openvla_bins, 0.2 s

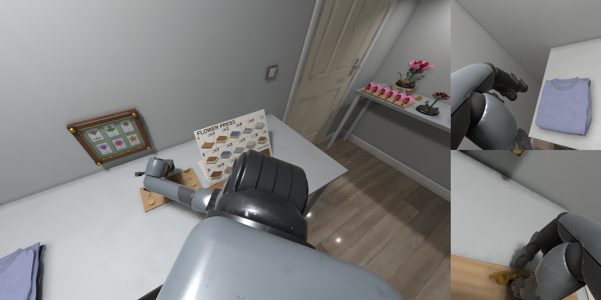R -306 134 904, 1 71 71, -10 -70 70, 4, tips 17 31 123, 25 61 125, 6 44 75, -13 40 67. L -475 193 80, 0 71 70, 94 24 -25, 96, tips 17 13 122, 29 -106 123, 6 -107 125, -18 -107 121. Base. Head -70 45. Camera 771, 0 -71 -70

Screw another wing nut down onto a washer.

128 133 133 128 127 127 12 128 128 128 128 128 128 128 128 128 128 128 128 128 128 128 128 128 128 255 128 128 128 128 128 128 128 128 128 128 128 128 128 128 128 128 128
